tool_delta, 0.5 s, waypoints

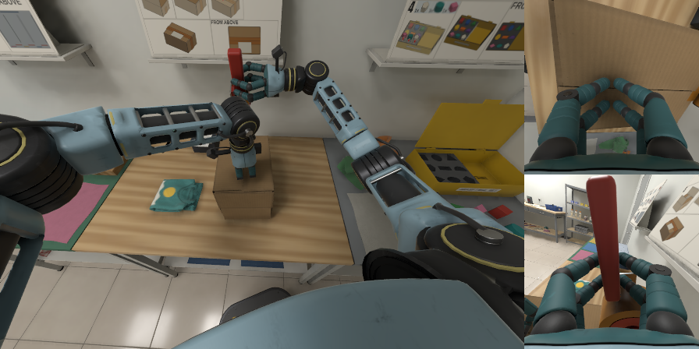R -72 233 521, -100 4 -3, -4 -25 97, 15, tips 18 -17 131, 19 14 130, -19 16 131, -19 -15 131. L -54 430 358, -3 98 20, -19 -20 96, 4, tips 18 10 131, 19 -10 131, -19 -10 131, -19 10 131. Base. Head -20 52. Camera 640, 0 78 62, 100 0 0

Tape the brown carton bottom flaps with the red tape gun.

R504476500500500496485t500524489i500465476m500461474r499536475 L500500506499500500505t500500500i500496502m500494503r500500500 B500500500 E501500
